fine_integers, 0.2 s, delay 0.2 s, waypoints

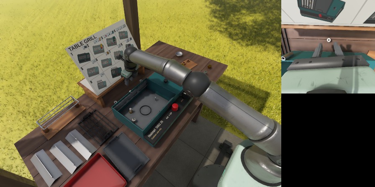R 806 27 124, 23 2 -97, 12 -99 0, 38. Base. Camera 262 461 775, 48 -46 -75, -75 -66 -7
80604,2711,12448,-31054,-1866,-3660,3842,0,0,0

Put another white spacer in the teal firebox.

81326,2330,8619,-31124,-1285,-3383,3842,2,-39,-2
